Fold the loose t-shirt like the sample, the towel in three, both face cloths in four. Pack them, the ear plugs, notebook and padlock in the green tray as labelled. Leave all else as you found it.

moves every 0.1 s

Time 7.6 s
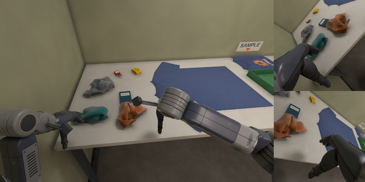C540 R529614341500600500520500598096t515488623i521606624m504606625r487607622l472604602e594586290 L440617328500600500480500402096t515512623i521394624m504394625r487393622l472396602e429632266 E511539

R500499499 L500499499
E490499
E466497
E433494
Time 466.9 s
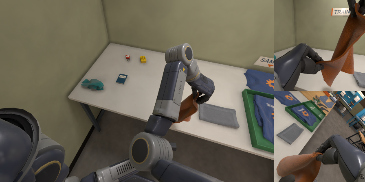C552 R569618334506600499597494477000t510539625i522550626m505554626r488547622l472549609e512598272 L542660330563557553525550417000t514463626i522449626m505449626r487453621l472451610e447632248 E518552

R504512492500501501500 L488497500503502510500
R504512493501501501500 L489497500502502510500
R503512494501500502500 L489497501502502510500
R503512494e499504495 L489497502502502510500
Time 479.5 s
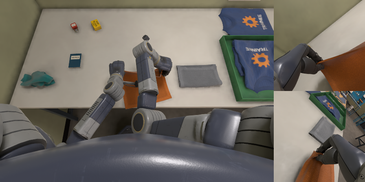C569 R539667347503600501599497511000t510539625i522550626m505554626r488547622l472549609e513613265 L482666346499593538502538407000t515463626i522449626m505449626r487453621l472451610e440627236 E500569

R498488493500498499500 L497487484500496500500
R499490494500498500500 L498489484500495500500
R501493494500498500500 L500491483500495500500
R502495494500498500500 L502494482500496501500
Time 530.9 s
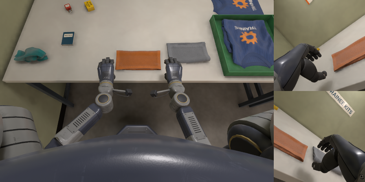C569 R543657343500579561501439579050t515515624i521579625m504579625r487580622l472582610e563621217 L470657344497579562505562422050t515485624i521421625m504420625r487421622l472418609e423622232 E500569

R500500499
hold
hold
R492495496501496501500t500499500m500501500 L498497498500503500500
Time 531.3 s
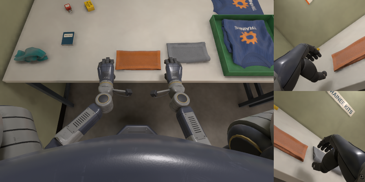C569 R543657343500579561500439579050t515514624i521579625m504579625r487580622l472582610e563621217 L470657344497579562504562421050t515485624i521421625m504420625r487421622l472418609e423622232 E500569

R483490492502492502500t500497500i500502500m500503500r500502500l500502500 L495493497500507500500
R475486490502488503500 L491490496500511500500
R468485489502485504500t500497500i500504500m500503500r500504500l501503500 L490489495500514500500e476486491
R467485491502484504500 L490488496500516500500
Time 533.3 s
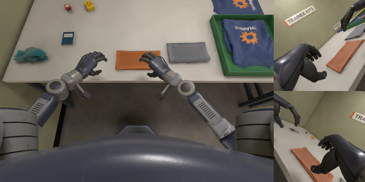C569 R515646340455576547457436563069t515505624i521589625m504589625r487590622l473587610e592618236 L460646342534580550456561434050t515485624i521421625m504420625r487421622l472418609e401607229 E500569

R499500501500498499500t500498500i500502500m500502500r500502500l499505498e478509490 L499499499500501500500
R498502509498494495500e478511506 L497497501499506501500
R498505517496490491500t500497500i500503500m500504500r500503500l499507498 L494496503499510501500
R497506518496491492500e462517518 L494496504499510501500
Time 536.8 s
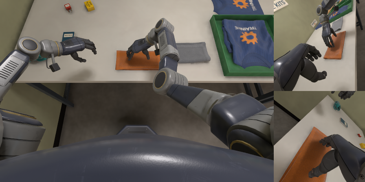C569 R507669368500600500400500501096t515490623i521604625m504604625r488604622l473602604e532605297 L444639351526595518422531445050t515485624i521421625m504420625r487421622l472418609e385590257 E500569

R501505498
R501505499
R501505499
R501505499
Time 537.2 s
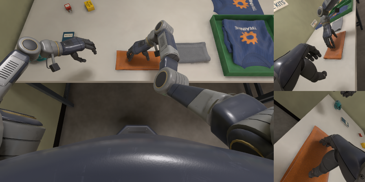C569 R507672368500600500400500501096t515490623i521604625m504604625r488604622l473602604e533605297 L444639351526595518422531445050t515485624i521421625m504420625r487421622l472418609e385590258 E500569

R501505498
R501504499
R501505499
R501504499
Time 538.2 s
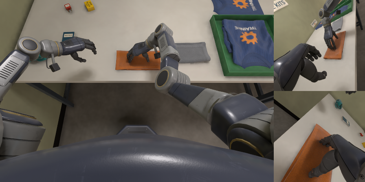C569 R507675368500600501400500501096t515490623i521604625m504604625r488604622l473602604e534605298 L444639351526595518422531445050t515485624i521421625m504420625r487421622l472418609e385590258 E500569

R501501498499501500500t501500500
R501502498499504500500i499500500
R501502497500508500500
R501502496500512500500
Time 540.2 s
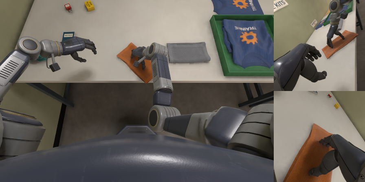C569 R506675365499600500440499580096t516493624i522603625m504605625r488604622l473602604e527620270 L445639351526595518422531445050t515485624i521421625m504420625r487421622l472418609e386590258 E500569

R501503496499514499500
R501503496499515499500
R501503496499515499500
R502503496499514499500i500504499
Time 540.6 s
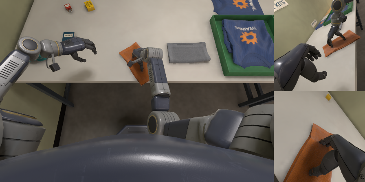C569 R506675364500600500459500591095t516494624i521602625m504604625r488604622l473602604e526621265 L445639351526595518422531445050t515485624i521421625m504420625r487421622l472418609e386590258 E500569

R501504496499514500500
R501503496499514500500
R501503496499514499500i500502499
R500503496499514499500m499498501
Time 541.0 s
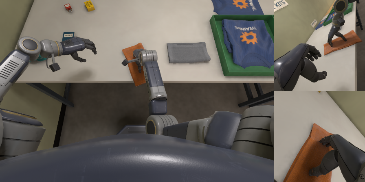C569 R505675364500600500478500598096t516493624i521606624m504604625r488604622l473602604e525621262 L445639352526595518422531445050t515485624i521421625m504420625r487421622l472418609e385590258 E500569

R500503496499514500500t501500500
R501504496499515500500i500500501m499498501
R501504496499513499500t500501500m499498501
R501503496498510499500i500498501
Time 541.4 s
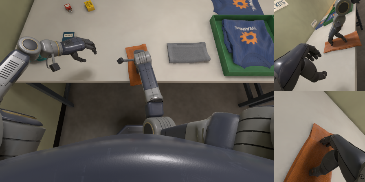C569 R505675363500600501497499600096t515494624i521606624m504605625r488604622l473602604e522620260 L445639352526595518422531446050t515485624i521421625m504420625r487421622l472418609e386590258 E500569

R501503497498506500500
Rt501500500
hold
Ri500499501
hold
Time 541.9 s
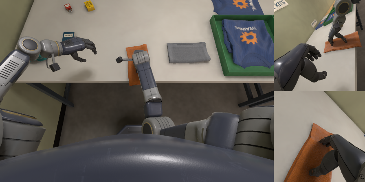C569 R505675363500600500500500600096t515494624i521605625m504605625r488604622l473602604e521620260 L445639352526595518422531445050t515485624i521421625m504420625r487421622l472418609e386590258 E500569

hold
Rm499497501
hold
Rt502500500i500498501
Rm499497500
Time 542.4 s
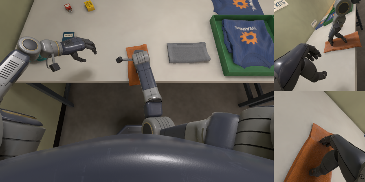C569 R505675363500600500500500600096t516494624i521604625m504605626r488604622l473602604e521620260 L445639352526595518422531445050t515485624i521421625m504420625r487421622l472418609e386590258 E500569

hold
hold
hold
Rm500498501
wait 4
Rt500499500
Rm500498500
Ri501500500
hold
hold
Rm500498501
hold
hold
Ri500501500
hold
hold
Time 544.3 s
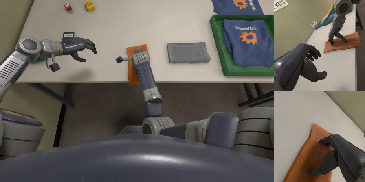C569 R505675363500600500500500600096t516493624i521604625m504604625r488604622l473602604e521620260 L445639352526595518422531446050t515485624i521421625m504420625r487421622l472418609e386590258 E500569

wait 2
Rt499500500
hold
R502504497499501500500i499500500
R502504497499502500500m500498500
R502504497498503500500
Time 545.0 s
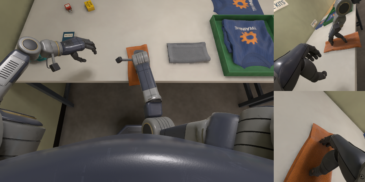C569 R505675363500600501502499600096t515494624i521605625m504605625r488604622l473602604e521620260 L445639352526595518422531445050t515485624i521421625m504420625r487421622l472418609e386590258 E500569

R502504497498504500500
R503503497499504500500t501500500
R502503497499505500500i500499500
R503504497498504500500
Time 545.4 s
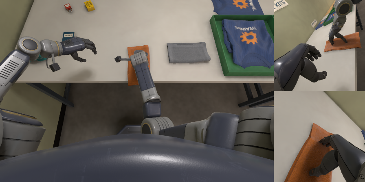C569 R505675362500600500508500600096t514494624i521604625m504604625r488604622l473602604e521619259 L445639352526595518422531445050t515485624i521421625m504420625r487421622l472418609e386590258 E500569

R502503497498503500500t502500500
hold
Ri500499500m499498501
R502503498499501500500
Ri500497501
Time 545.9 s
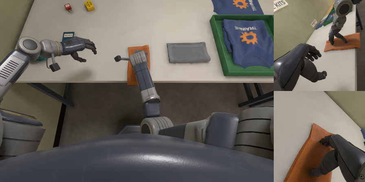C569 R505675362500600500510500600096t515494624i521604624m504604625r488604622l473602604e520619260 L445639352526595518422531445050t515485624i521421625m504420625r487421622l472418609e386590258 E500569

Ri500496501
Ri500494502
R501497499500500500500t501502500i500492502m499496501r500498500l499500500
R502492498i500492502
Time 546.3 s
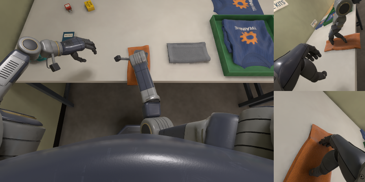C569 R505674362501600501510499600090t516495624i521598626m503602626r488603622l472601604e520619259 L445639351526595518422531445050t515485624i521421625m504420625r487421622l472418609e386590258 E500569

R503487495501501500500t500502502i500496501m500495500r500496500l500498501
R503480494503501500500t499500501i500501499m501497499r500496500
R503479490506500500500t499503500i500500498m501497499r500496500l500497501
R503483482510500499500t499501500i500503499m500501500r500495500l500497501
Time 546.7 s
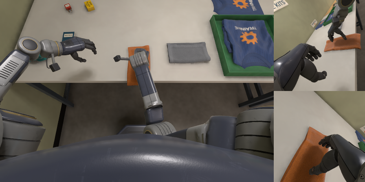C569 R506666359501600508510492599084t515497625i521595625m504597625r488599622l473596607e523621254 L445639351526595518422531445050t515485624i521421625m504420625r487421622l472418609e386590258 E500569

R503487474513500499500t500508501i500498500m500497500r500494500l500497501
R503489467514499499500t500504500i500496500m500495500r500496500l499500500
R503490463514499499500t500502499r500496500l499499500
R503492461514499499500t500500499i500496500m500495500r500496500
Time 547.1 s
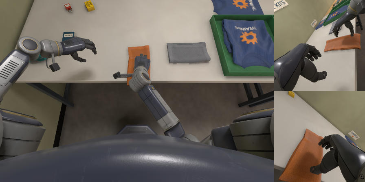C569 R506661346503596529509470595077t515501625i521592625m504593625r488592622l473589609e547628243 L445639352526595518422531446050t515485624i521421625m504420625r487421622l472418609e385590258 E500569

R503494462513499499500t500503500i500495500m500495500r500496500l499498501e573500511
R503497465513500499500t500505500i500495500m500495500r500496500l499500500e553495511
R503501468513500499500i500496500m500495500r500496500e535494506
R501504472514499499500t500504500e525494504
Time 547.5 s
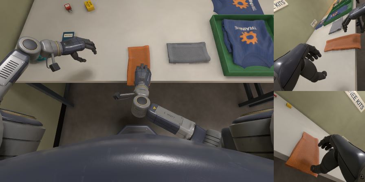C569 R507660332504587549507451587066t515506625i521587625m504587625r488587622l473586610e572627247 L444639352526595518422531446050t515485624i521421625m504420625r487421622l472418609e385590258 E500569

R502508476515499499500t500501500m500499500r500497500l500500499e517495502
R503512478515498499500t500509500i500495500m500498500l500501499e511497501
R503516479515498499500t499500500i501500500m499500500r500498500l500501499e505499499
R502520480515498499500t500508500i500496500m500497500e498501498
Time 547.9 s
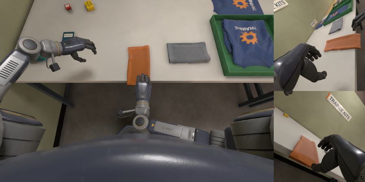C569 R508665323503573568504432573060t515510625i521584626m504585625r488585622l474583611e578625247 L444639352526595518422531445050t515485624i521421625m504420625r487421622l472418609e385590258 E500569

R501523482515498499500t500500499i500499500m500498500l499504499e491503498
R501525483515498500500t500504500i500497500m500499500r500499500l499502498e484504497
R501525485514498500500t500498500i500499500m500499500r500498500l500498499
R501521490511499500500t500499500i500500499l499501499
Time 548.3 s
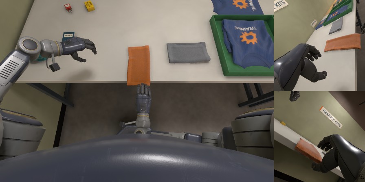C569 R508676317502556583501417556055t515512624i521582625m504583625r488583622l473583610e572627247 L444639352526595518422531446050t515485624i521421625m504420625r487421622l472418609e385590258 E500569

R501515494507499500500i500501500m500499500l499502499
R501507497
R501502498
hold
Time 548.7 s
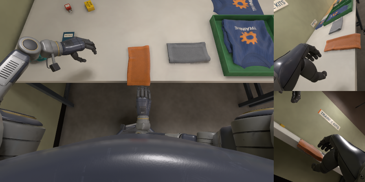C569 R508678316501552585501415552056t515512624i521583625m504583625r488583622l472585609e568628247 L444639352526595518422531445050t515485624i521421625m504420625r487421622l472418609e385590258 E500569

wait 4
R502500500
hold
hold
hold
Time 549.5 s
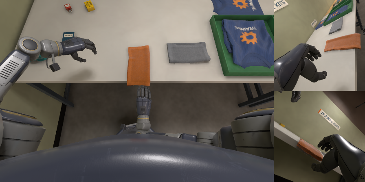C569 R508678316501553585501415553056t515512624i521583625m504583625r488583622l472585609e568628247 L444639352526595518422531445050t515485624i521421625m504420625r487421622l472418609e385590258 E500569

R500500503t500499500r500501500
R499501507t500497500i500502500m500502500r500503500l500502500
R498502512501500500500
R498503516t500497500i500503500m500503500r500503500l500503500
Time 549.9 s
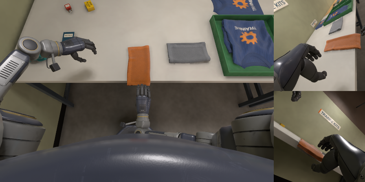C569 R507679320501552585501415552060t515509624i521584626m504584625r488585622l472587609e566628247 L444639352526595518422531445050t515485624i521421625m504420625r487421622l472418609e385590258 E500569

R498502517501499500500t500498500
R498501517
R499500517m500501500
R500499517
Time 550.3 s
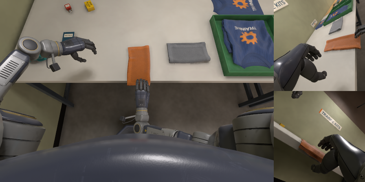C569 R506680328501552586500414552063t515508624i521586626m504586625r488587622l472589609e562629246 L444639352526595518422531445050t515485624i521421625m504420625r487421622l472418609e385590258 E500569

R501499517
R500500516
R500500513
R501499509
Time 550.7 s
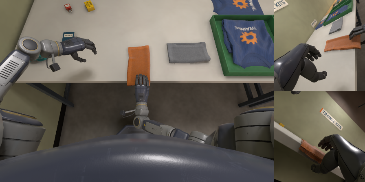C569 R506680335501552586500414552064t515508624i521586626m504586625r488587622l472589609e558629246 L444639352526595518422531445050t515485624i521421625m504420625r487421622l472418609e385590258 E500569

R501499505
hold
hold
hold
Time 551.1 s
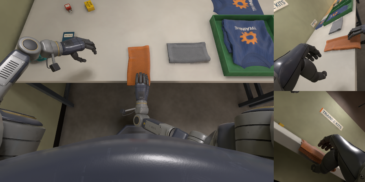C569 R506680337501552586500414552064t515508624i521586626m504586625r488587622l472589609e557629246 L444639352526595518422531445050t515485624i521421625m504420625r487421622l472418609e385590258 E500569

R501497498m500499500r500499500l500499500
R501495497t500501500m501500500r500498500l500497500
R501493497t500507500i500497500m500498500
R501491498t500504500m500497500r500497500l500497500
